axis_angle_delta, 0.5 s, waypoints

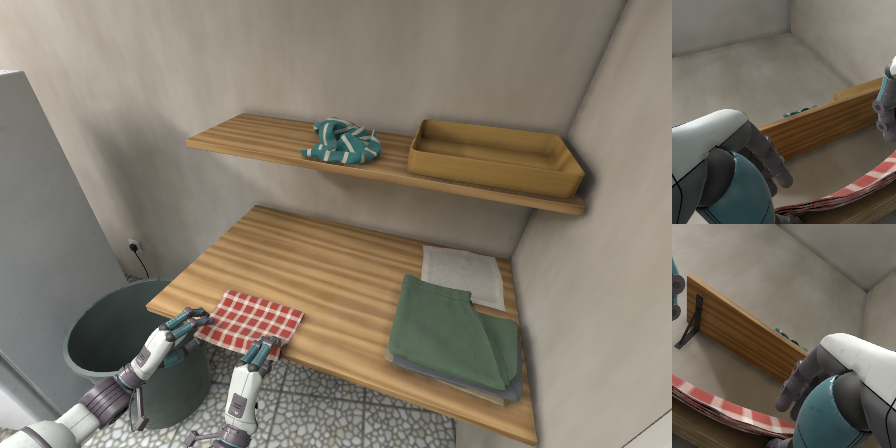R 631 -101 798, 97 -2 -25, 24 -1 97, 31, tips 22 32 153, 30 84 154, 6 84 154. L 634 90 799, 89 -39 -24, -22 11 -97, 31, tips 21 -32 153, 30 -84 155, 6 -84 154. Base. Camera 246 -393 1504, 78 26 -57, 33 -94 2

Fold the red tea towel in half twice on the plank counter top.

right position: 0.0 0.0 -0.4; gripper: 2.5; thumb: 0.0 0.5 -0.1; index: 0.0 -0.1 0.0; middle: 0.0 -0.2 -0.1
left position: -0.2 -0.1 -0.4; gripper: 2.6; thumb: 0.0 -0.4 0.0; index: 0.0 0.5 0.0; middle: 0.0 0.2 -0.1
base: 0.1 0.0 0.0
